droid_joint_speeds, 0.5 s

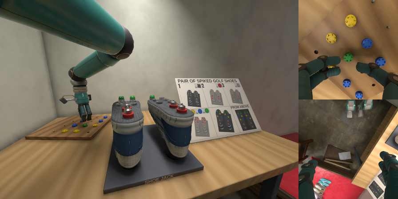R joints 106 60 -48 105 110 -114 -14, 412 -152 347, 0 0 -100, 1 100 0, 126, tips 0 -75 146, 12 74 147, -12 74 147. L joints 100 43 125 90 87 73 -18, 271 654 50, 0 -1 -100, -4 100 -1, 28, tips 0 23 130, 12 -22 131, -12 -22 131. Torso joints 456. Base. Head 46 11. Camera 171 67 256, 68 70 -19, 72 -70 0

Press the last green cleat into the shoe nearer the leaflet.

[0.00, 0.00, 0.00, 0.00, 0.00, 0.00, 0.00, 0.00, 0.000, 0.000, 0.000, 0.000, 0.000, 0.000, 0.000, 0.000, 0.000, -0.10, -0.01, 0.11, -0.04, 0.08, -0.07, -0.01, 0.78, 0.000, 0.000, 0.000, 0.000, 0.000, 0.000, 0.000, 0.000, 0.000, 0.000, 0.000, 0.000, 0.000, 0.00, 0.00]
